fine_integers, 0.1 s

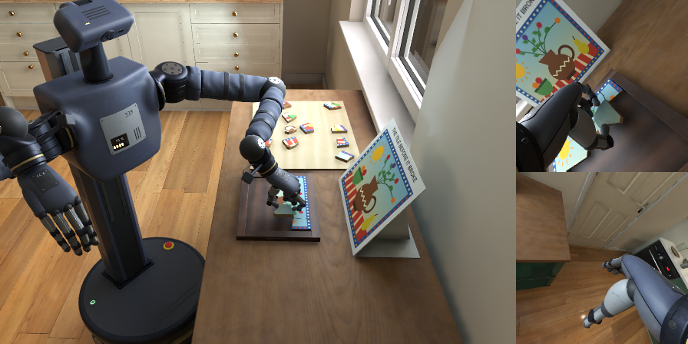R 420 -320 313, 0 0 -100, 100 0 0, 96, tips 15 -12 123, 21 106 124, 4 106 125, -13 107 122, -28 104 102. L 532 227 37, 0 1 -100, -92 -39 -1, 24, tips 16 -20 107, 16 -73 108, 6 -45 63, -10 -42 56, -22 -42 51. Base. Camera 1071 -532 891, -51 60 -61, 77 64 -1
42009,-32045,31292,-22215,-22207,8,9600,1495,-1203,12306,2111,10565,12424,395,10632,12533,-1254,10668,12163,-2814,10435,10223,53226,22656,3699,-26082,17352,34,2443,1642,-1979,10655,1645,-7343,10758,647,-4500,6289,-987,-4231,5604,-2176,-4189,5056,0,0,0

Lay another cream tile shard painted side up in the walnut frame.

41995,-32035,31301,-22221,-22203,9,9600,1492,-1200,12307,2113,10562,12425,393,10631,12533,-1256,10666,12164,-2815,10434,10224,53039,22681,3387,-26308,17010,38,919,1645,-2554,10468,1752,-6653,10545,646,-4502,6351,-1037,-4179,5680,-2139,-4192,5041,0,1,1
